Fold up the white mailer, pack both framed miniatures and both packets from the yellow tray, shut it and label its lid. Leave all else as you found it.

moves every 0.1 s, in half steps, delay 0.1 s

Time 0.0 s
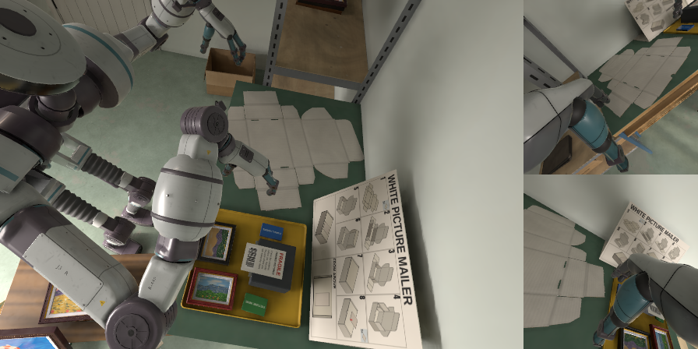C559 R511677349501600500596499472119t521487652i530630654m506630655e457672257 L480670479500600500404500526119t521514652i530370654m506370654e398698537

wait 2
L503500494500502500500
L509498489501504501500
L514498482503508500500e520486504
L518498475503510500500e530484503
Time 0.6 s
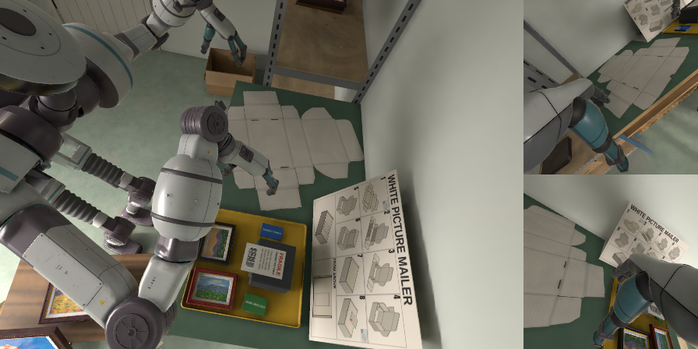C559 R511677349501600500596499472119t521487652i530630654m506630655e457672257 L481670477499600500404499528119t521514652i530370654m506370654e398697538

L523498468503512500500e537480502
L527496462504514502500e541468506
L529496455507516502500e546462506
L529496449507518502500e549456506
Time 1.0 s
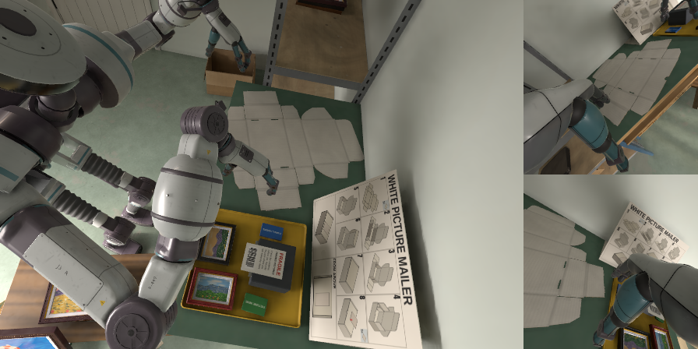C559 R511677349501600500596499472119t521487652i530630654m506630655e457672257 L486669471499600504407497537119t521514652i530370654m506370654e405693539

L531498448508518503500e552450507
L531500448508520503500e552444504
L529500446511520503500e551438505
L528502447513518505500e548428505
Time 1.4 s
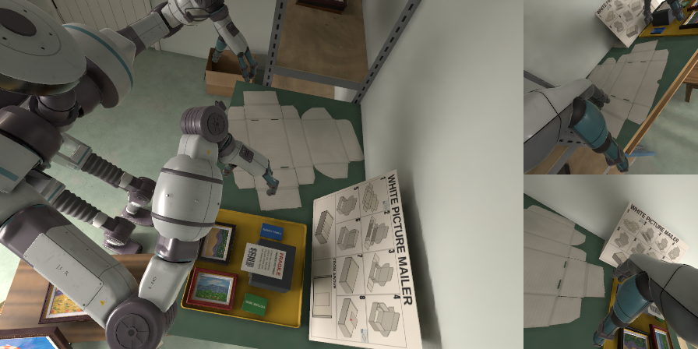C559 R511677349501600500596499472119t521487652i530630654m506630655e457672257 L492669460497599511413492549119t521514652i530370654m506370654e416682540

L525506450514518503500e547426501
L523508457515516505500e543422499
L521512464515514505500e534418499
L520512474517512506500e524412500
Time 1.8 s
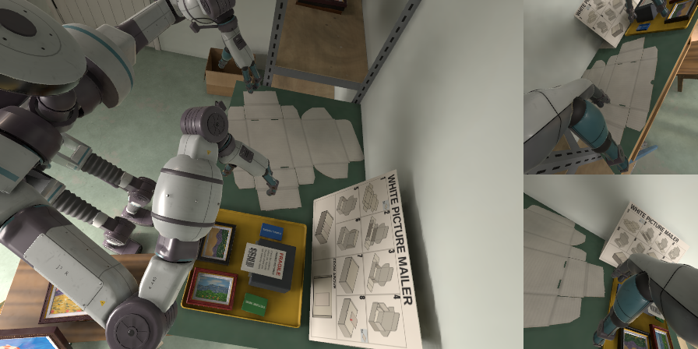C559 R511677349501600500596499472119t521487652i530630654m506630655e457672257 L498670451495597523420482558119t521514652i530370654m506370654e426665541

L516516482517510506500e519410497
Re497498500 L515514492517508506500e512408495
L511516503517504506500e502408493
L509516516518502508500e495412494
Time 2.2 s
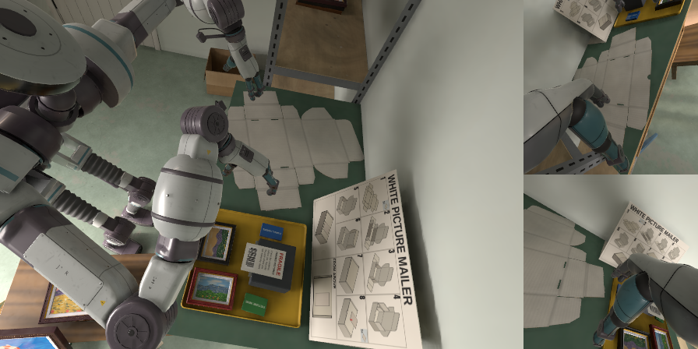C559 R511677349501600500596499472119t521487652i530630654m506630655e457672257 L501673449491593537426470559119t521514652i530370654m506370654e430641539

L509516524518500508500e489412491
L507516531517498506500e482420492
L504510540515494505500e473422492
L501508545514492503500e469426490
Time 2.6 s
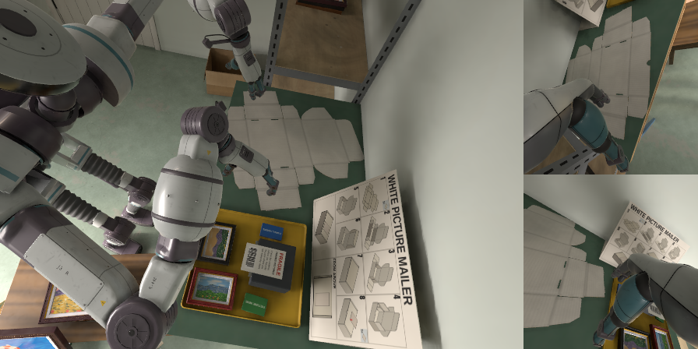C559 R511677349501600500596499472119t521487652i530630654m506630655e457673257 L502676454487587547427459555119t521514652i530370654m506370654e428627538

L498508551514492503500e466432490
L496506552511492503500e464438490
L495504551511492503500e464442490
L494500549508490503500e465448489
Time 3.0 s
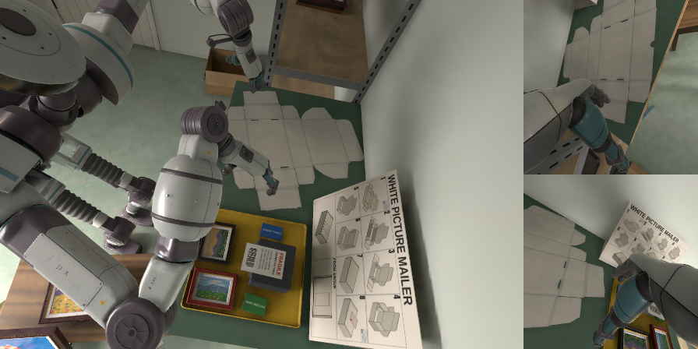C559 R511677349501600500596499472119t521487652i530630654m506630655e457672257 L501677465481582553425453547119t521514652i530370654m506370654e421612536

L494500546508490503500e469458490
L494498541507492502500e472466493
L494500532506494500500e478472493
L496500525503496500500e480478493
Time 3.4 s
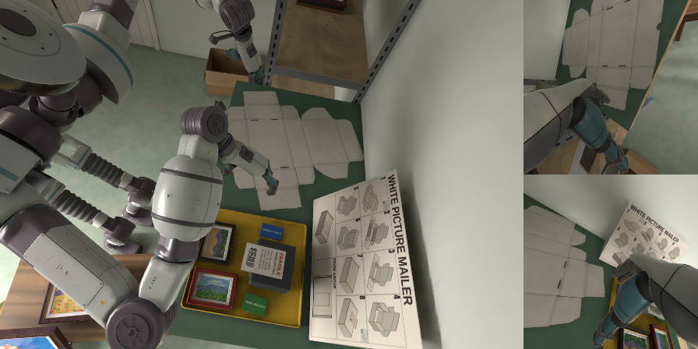C559 R511677349501600500596499472119t521487652i530630654m506630655e457673257 L500677474476579557423449539119t521514652i530370654m506370654e415604534

L495500518503496500500
hold
L500498503
hold
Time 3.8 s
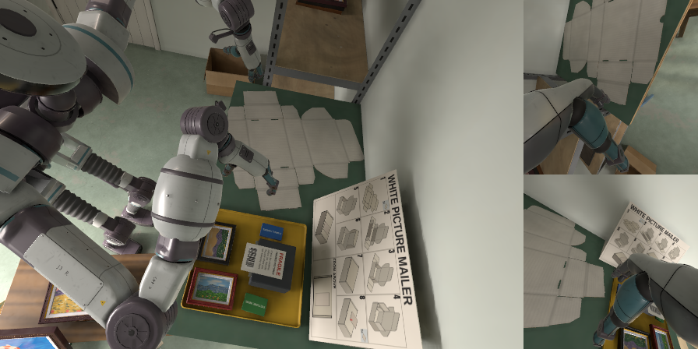C559 R511677349501600500596499472119t521487652i530630654m506630655e457673257 L499677477475578557422449537119t521514652i530370654m506370654e412600533

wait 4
L497498500497500500500e492494500
L493496501496500498500e482488498
L490492501494498497500e473484497
L486488499493498495500e468484497
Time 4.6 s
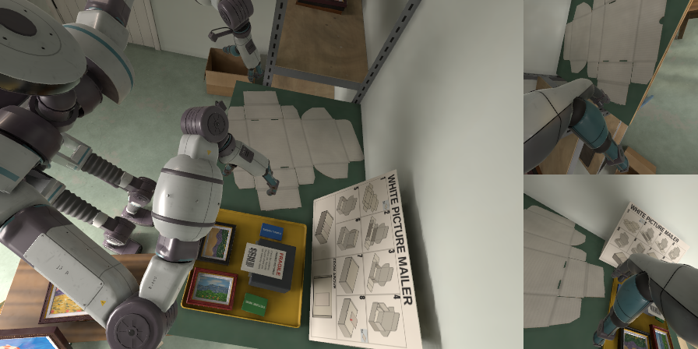C559 R511677349501600500596499472119t521487652i530630654m506630655e457673257 L498676477476580555422450537119t521514652i530370654m506370654e409598533

L484488501490496495500e458482498
L483486502488496492500e448480496
L480486502485494492500e442482496
L476482503483492491500e434482496
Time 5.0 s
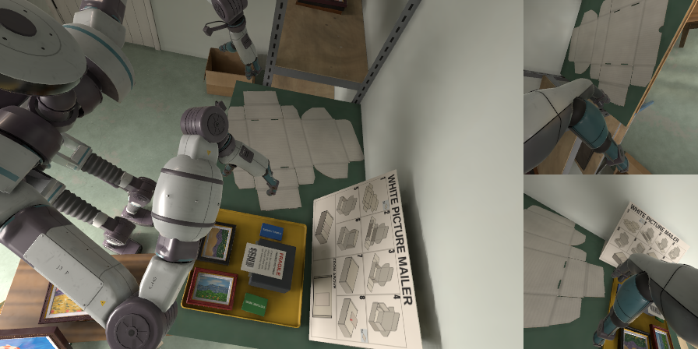C559 R511677349501600500596499472119t521487652i530630654m506630655e457673257 L495674477478584549419456539119t521514652i530370654m506370654e402596532

L474482505483492491500e428486495
L474482505482490489500e424488494
L473484506479490489500e418492494
L473482506478488488500e415498493
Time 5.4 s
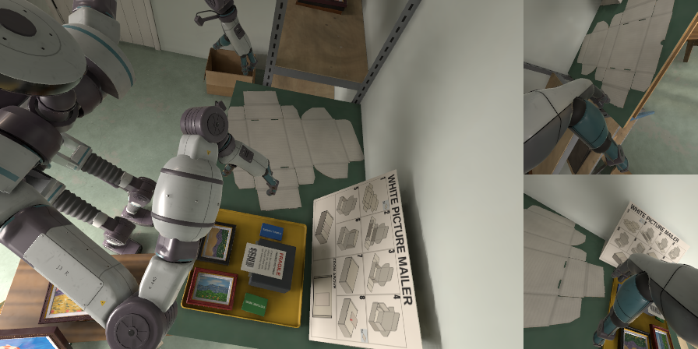C559 R511677349501600500596499472119t521487652i530630654m506630655e457673257 L490671477481591537414466538119t521514652i530370654m506370654e388592531

L474482507477488486500e415504493
L474484507477488486500e417508492
L477484507478488488500e420512492
L478486506479488486500e427516491
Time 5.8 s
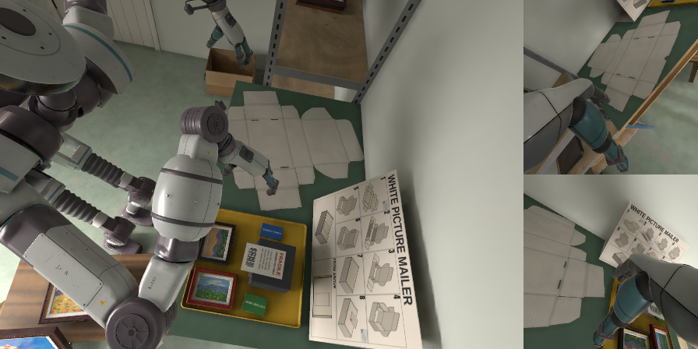C559 R511677349501600500596499472119t521487652i530630654m506630655e457672257 L485668478488597521409481536119t521514652i530370654m506370654e371593530

L480488505481488488500e432518491
L483488505481490488500e438518492
L486490505483490491500
L488492505486492491500
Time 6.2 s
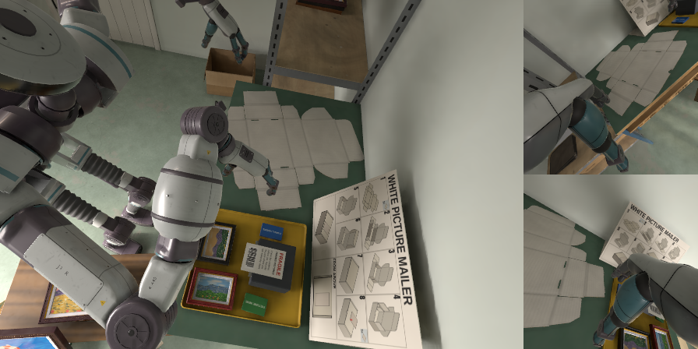C559 R511677349501600500596499472119t521487652i530630654m506630655e457673257 L482665478496600507405494530119t521514652i530370654m506370654e356596528

L491494502489494494500
L494496503493496495500
L499498501
hold
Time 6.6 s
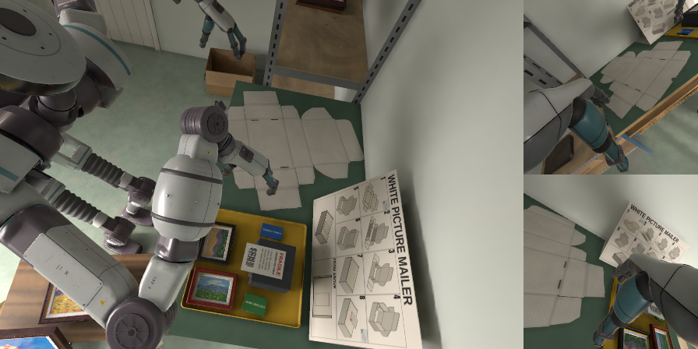C559 R511677349501600500596499472119t521487652i530630654m506630655e457673257 L480664479500600500404500526119t521514652i530370654m506370654e349600528

hold
L500500500
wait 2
R500502500 Le499492499
L500502500
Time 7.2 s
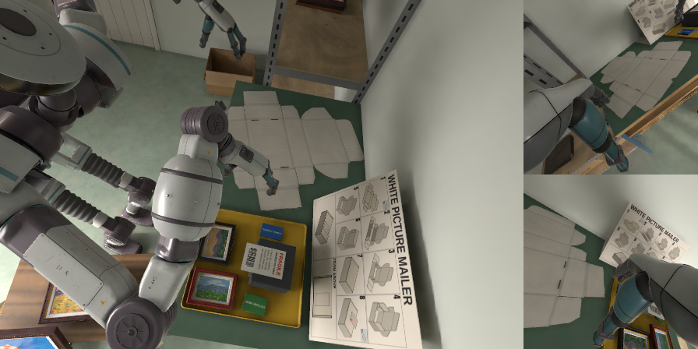C559 R511677349501600500596499472119t521487652i530630654m506630655e457672257 L480664479500600500404500526119t521514652i530370654m506370654e349599527

Re493492495 Le501486501
Re490488495 Le504482504
Re489486497 Le505476506
Re489490497 Le505476506
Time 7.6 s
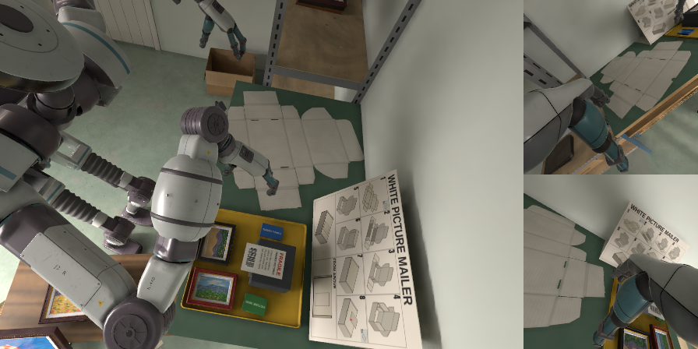C559 R511677349501600500596499472119t521487652i530630654m506630655e456671256 L480664479500600500404500526119t521514652i530370654m506370654e349597528

Re487488495 Le505472506
Re485484495 Le508470506
R500502500e485482495 Le510466508
Re483482494 Le511464509
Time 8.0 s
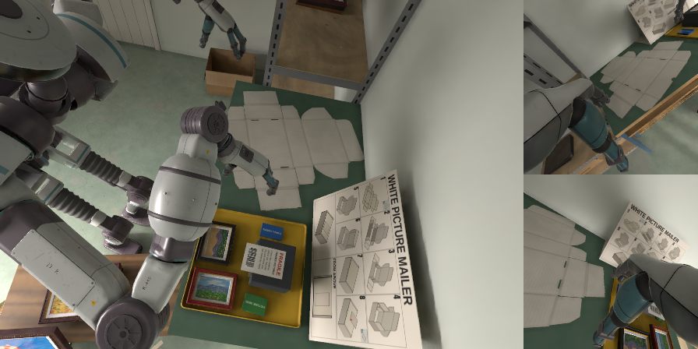C559 R511677349501600500596499472119t521487652i530630654m506630655e453668256 L480664479500600500404500526119t521514652i530370654m506370654e351591529

Re482480495 L500502500e511462509
Re482478495 Le512462510
Re482478495 Le514460509
Re482478495 Le514462509
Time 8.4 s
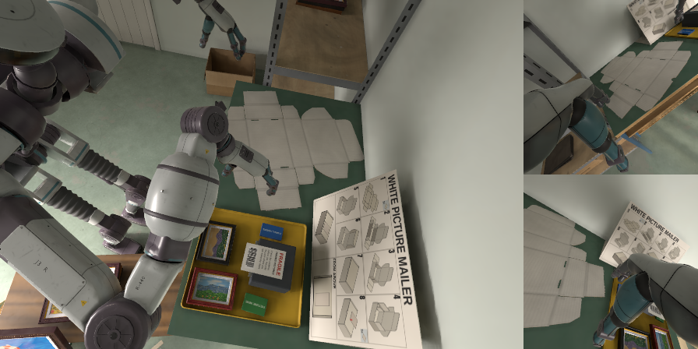C559 R511677349501600500596499472119t521487652i530630654m506630655e450664255 L480664479500600500404500527119t521514652i530370654m506370654e353584531

Re482478495 Le515464511
Re482476495 Le515464511
Re482476495 Le516466512
Re482476495 Le518468514
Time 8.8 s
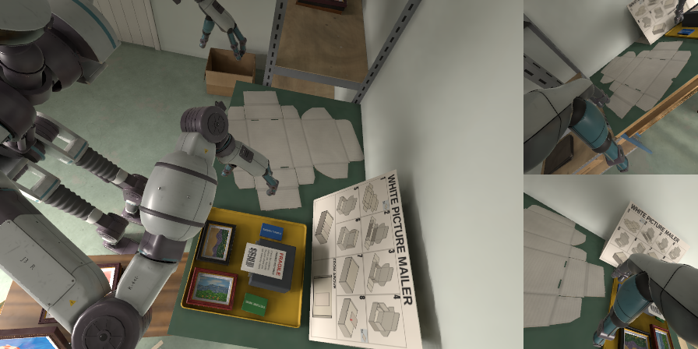C559 R511677349501600500596499472119t521487652i530630654m506630655e447659254 L480664479500600500404500527119t521514652i530370654m506370654e356576533

Re480474496 Le516470515
Re480472496 Le518472516
Re480470496 L500498500e518474516
Re482470498 Le518478519
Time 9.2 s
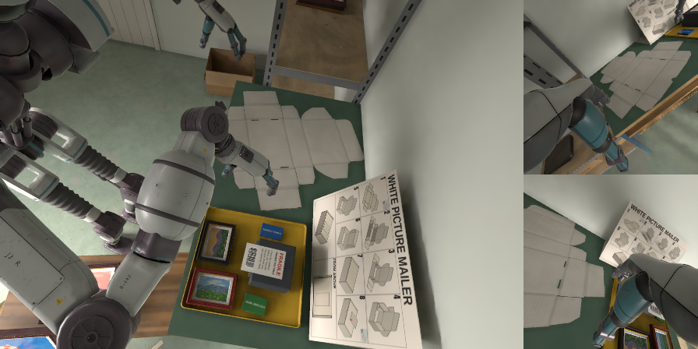C559 R511677349501600500596499472119t521487652i530630654m506630655e443654253 L480664479500600500404500527119t521514652i530370654m506370654e360570536

Re480468499 Le518482519
R500500500e480466499 Le516486521
Re482470498 Le513490518
R500498500e486476499 L500498500e511492515
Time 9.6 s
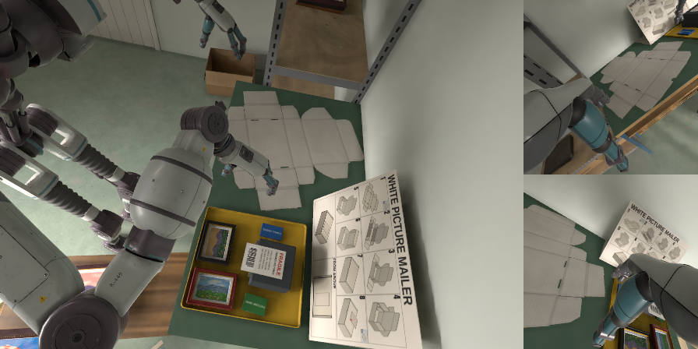C559 R511677349501600500596499472119t521487652i530630654m506630655e439647253 L480664479500600500404500527119t521514652i530370654m506370654e363566540

Re489482500 Le508494512
hold
R500498497e492488500 L500498500e504498507
Re494490500 Le503498506
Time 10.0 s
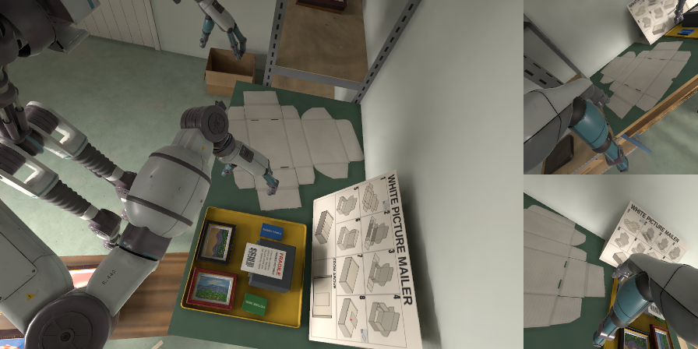C559 R511677349501600500596499472119t521487652i530630654m506630655e437643253 L480664479500600500404500527119t521514652i530370654m506370654e365565542

R503492500
hold
hold
hold
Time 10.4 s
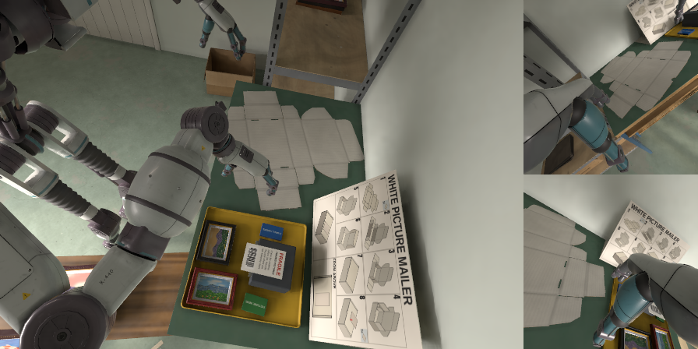C559 R511677349501600500596499472119t521487652i530630654m506630655e436642253 L480664479500600500404500527119t521514652i530370654m506370654e366565543

hold
hold
B495503502
B485509508
B471516514
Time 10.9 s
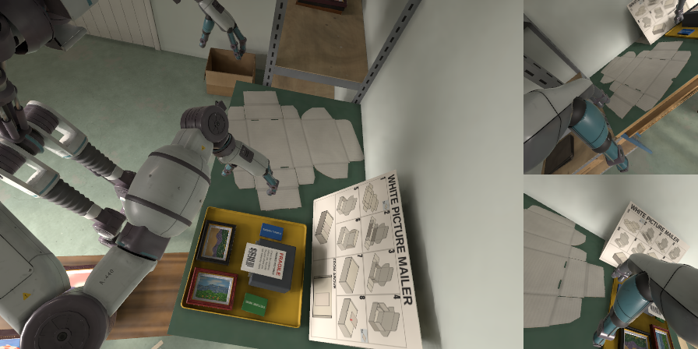C559 R511677349501600500596499473119t521487652i530630654m506630655e436642254 L480664479499600500404499527119t521514652i530370654m506370654e365565543

B459523520
B450528524
B445530527
B444530527
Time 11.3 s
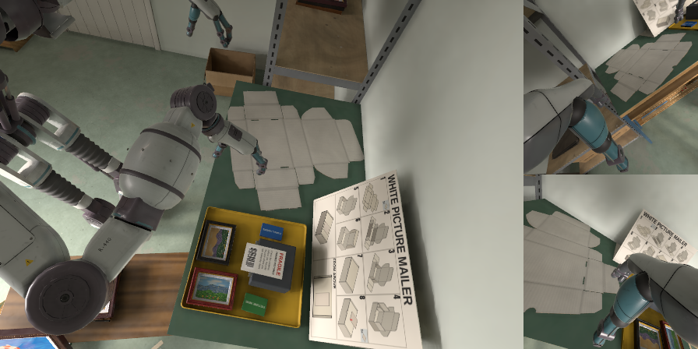C559 R500677369501600500597500478119t521487652i530630654m506630655e430642270 L463664498499600500402499522119t521514652i530370654m506370654e345565556

B448529525
B454526522
B464520518
B476513512
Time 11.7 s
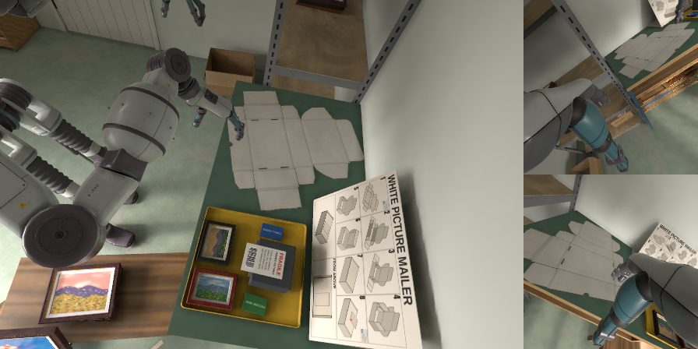C559 R482677398501600500599499485119t521487652i530630654m506630655e421642294 L436664523500600500401500514119t521514652i530370654m506370654e314565572

B489506506
hold
hold
hold
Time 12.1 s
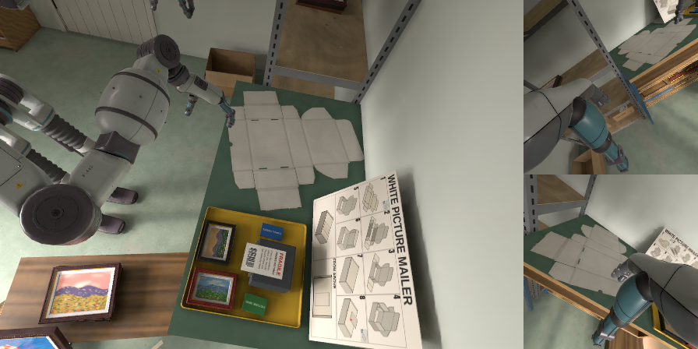C559 R477677406501600500599499487119t521487652i530630654m506630655e417641301 L427664530500600500401500512119t521514652i530370654m506370654e305565576

hold
hold
hold
hold
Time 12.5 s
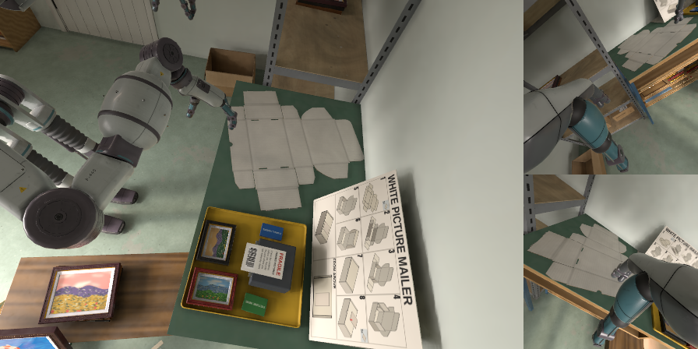C559 R477677406501600500599499487119t521487652i530630654m506630655e418641300 L428664530500600500401500512119t521514652i530370654m506370654e305565576

hold
hold
hold
hold
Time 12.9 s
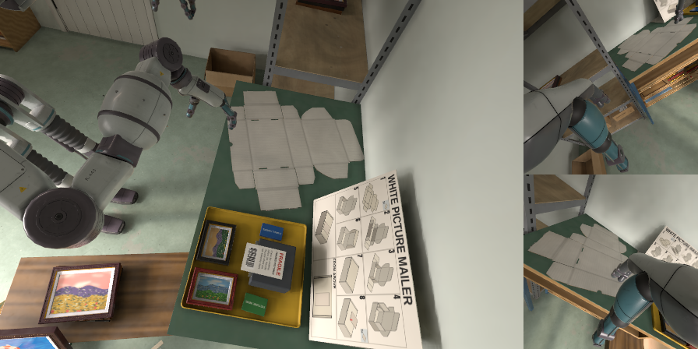C559 R478677405501600500599499487119t521487652i530630654m506630655e417642300 L428664530500600500401500512119t521514652i530370654m506370654e305565576

L501502499
L506504495
L512506489499502501500
L516506485498502504500e525520512
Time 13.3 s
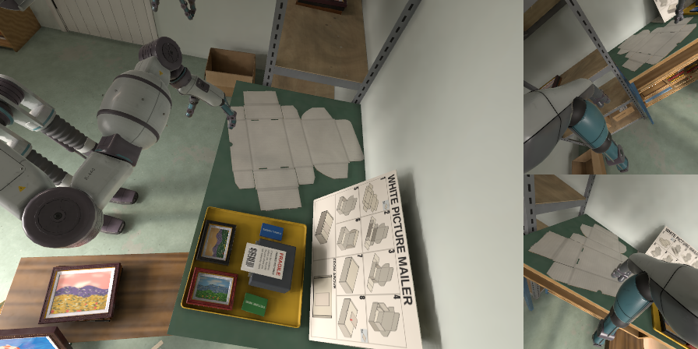C559 R477677406501600500599499487119t521487652i530630654m506630655e417642300 L428664529500600500401500512119t521514652i530370654m506370654e306565577

L521508481498502504500e532528517
L525510477498502504500e539532519
L530510470497502503500e544536519
L533512465497504506500e551542521
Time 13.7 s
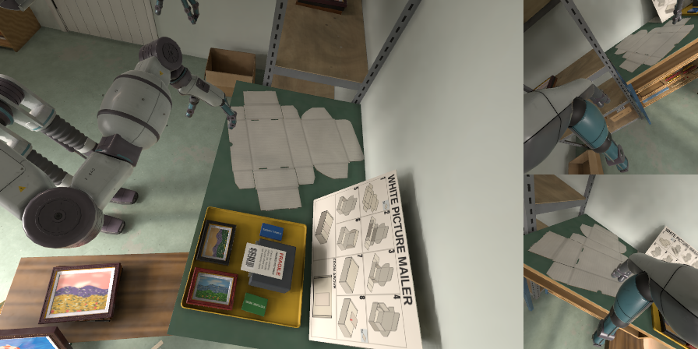C559 R477677406501600500599499487119t521487652i530630654m506630655e417641300 L433666525496600499401497514119t521514652i530370654m506370654e315572581

L534512460497504506500e559544520
L536514456497504506500e563548518
L539512451497504506500e571550516
L541510447498504507500e576554515
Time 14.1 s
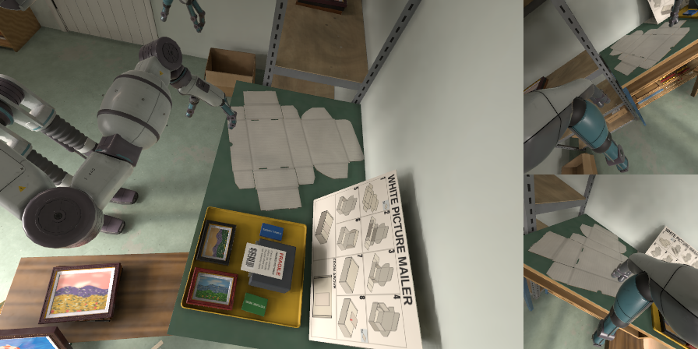C559 R478677406501600500599499487119t521487652i530630654m506630655e417641300 L439669518493600497401494516119t521514652i530370654m506370654e324579584

L542506442498504507500e579554512
L539508439498506507500e580556508
L540504437497506506500
L538504435498506507500
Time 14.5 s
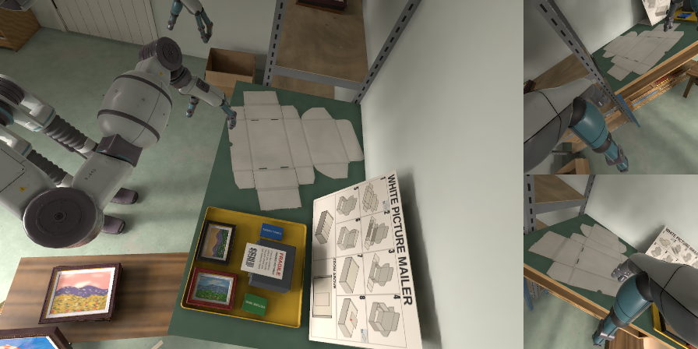C559 R477677406501600500599499487119t521487652i530630654m506630655e418642300 L447670506488599495403489519119t521514652i530370654m506370654e340591586

L537502434498506507500
L533498432498506507500
L530496435497504506500
L528494436498504504500
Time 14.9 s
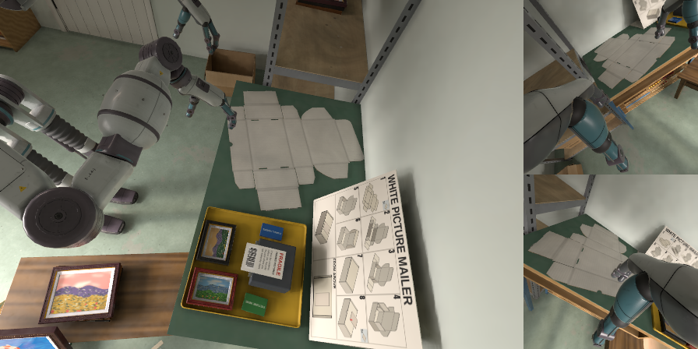C559 R477677406501600500599499487119t521487652i530630654m506630655e418642300 L454671492482598494404484523119t521514652i530370654m506370654e358601584

L524494437498506504500
L521494440501506504500
L519492447501504504500
L515492451500504503500
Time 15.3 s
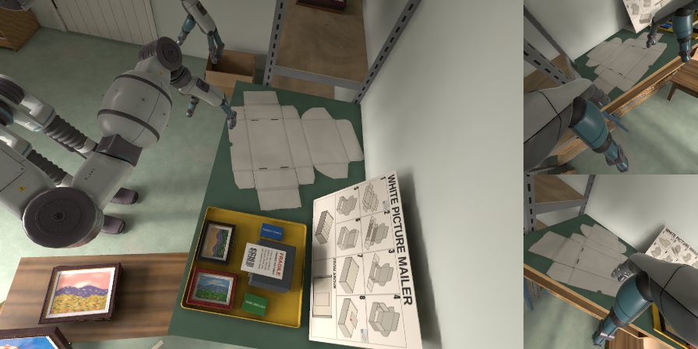C559 R477677406501600500599499487119t521487652i530630654m506630655e418642300 L459670480479598494406481527119t521514652i530370654m506370654e373610580

L512492457500504503500
L510494464500502503500
L508494471500502503500
L505496479
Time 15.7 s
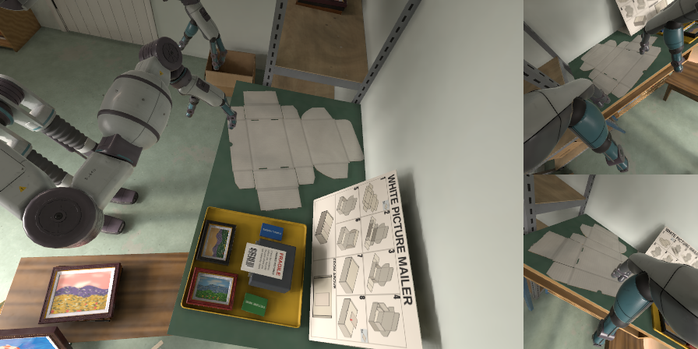C559 R477677406501600500599499487119t521487652i530630654m506630655e418642300 L462668470476597494407479529119t521514652i530370654m506370654e383616576

L503496486
hold
hold
hold
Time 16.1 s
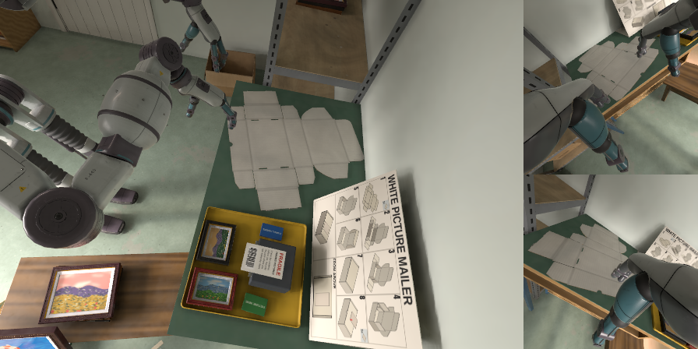C559 R477677406501600500599499487119t521487652i530630654m506630655e418642300 L463667467475597495407478530119t521514652i530370654m506370654e387617574

L501500499
L510500499
L527498500501498499500
L548496502503496494500
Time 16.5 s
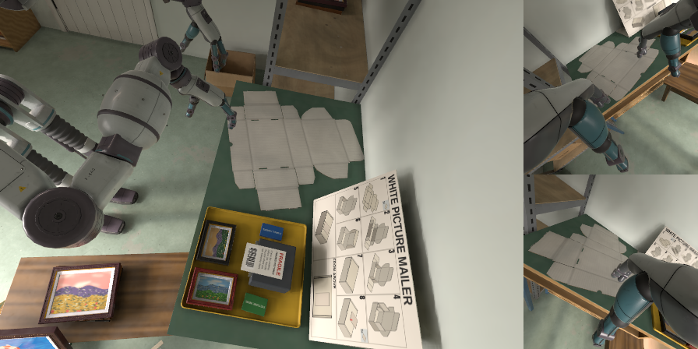C559 R477677406501600500599499487119t521487652i530630654m506630655e418642300 L463667467475597495407478530119t521514652i530370654m506370654e387618574

L566496502505494493500
L583494502506494492500
L596492501506492492500
L605492502506490492500e560534456
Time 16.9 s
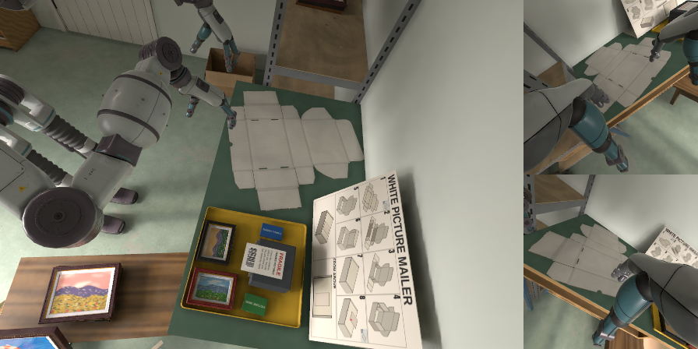C559 R477677406501600500599499487119t521487652i530630654m506630655e418642300 L476667468479598496405481526119t521514652i530370654m506370654e394621570

L609494501509486492500e565540449
L610496499509486492500e566542442
L608496496507486493500e565538438
L602498496507486496500e562536435
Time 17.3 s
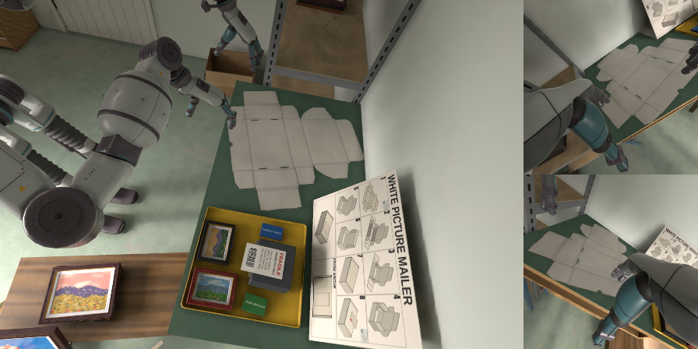C559 R477677406501600500599499487119t521487652i530630654m506630655e418642300 L498665468484599499403484517119t521514652i530370654m506370654e407628560

L594502496507484496500e560534435
L584504494509484498500e555530436
L571508492507486499500e548528440
L560506491506488500500e541524444
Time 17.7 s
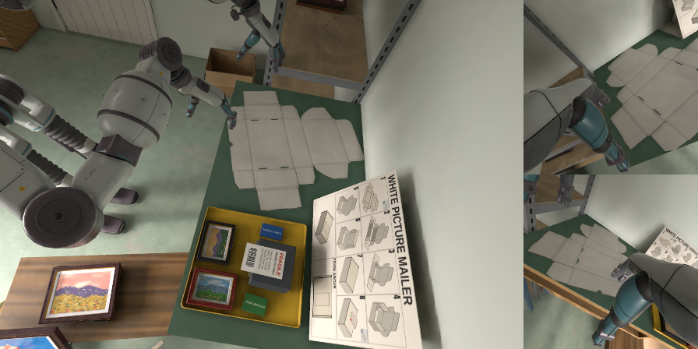C559 R477677406501600500599499487119t521487652i530630654m506630655e418642300 L519666467484599502401484504119t521514652i530370654m506370654e422636543

L547510492506490500500e532520452
L536510494506492500500e524516461
L523508495e517512471
L513506496503498500500
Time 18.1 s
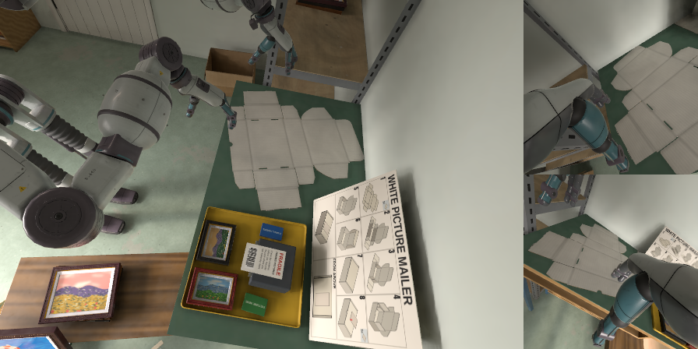C559 R477677406501600500599499487119t521487652i530630654m506630655e418641300 L527667466483598504402483498119t521514652i530370654m506370654e427639536

hold
L501500501
hold
hold
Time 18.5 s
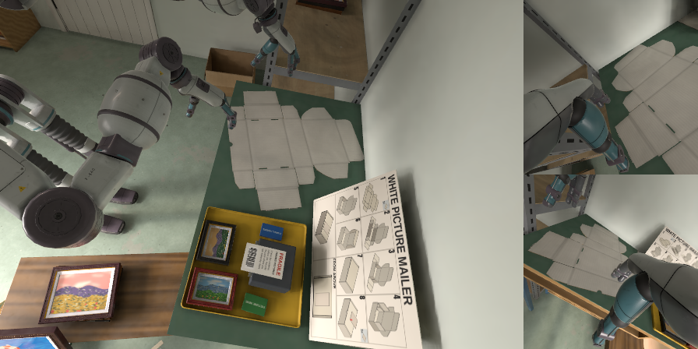C559 R477677406501600500599499487119t521487652i530630654m506630655e417641300 L529668466482598505402483497119t521514652i530370654m506370654e428640534

R537508472500494503500 L500544500
R573516447497488506500 L500588500500498500500
R595520429498486507500e483482464 L501616499
R595518429498486507500e487480468 L503608497
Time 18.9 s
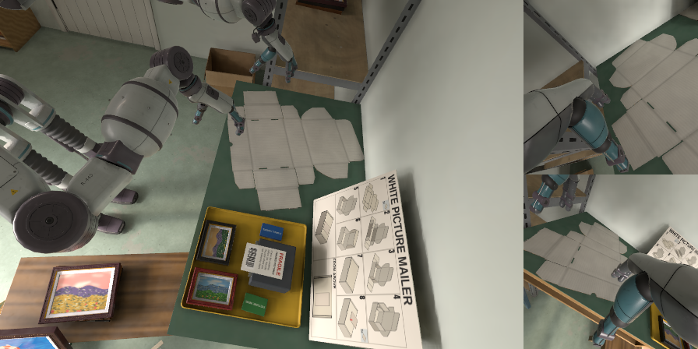C559 R486679399498600498600502492119t521486652i530630654m506630655e416641297 L529679466482598505402482496119t521514652i530370654m506370654e426643534

R595516426500486506500e490480474 L500598500499500499500
R592518429500484506500e494486484 L497582500
R594516431500484506500e498486491 L500546500
R594518431500486506500e504488499
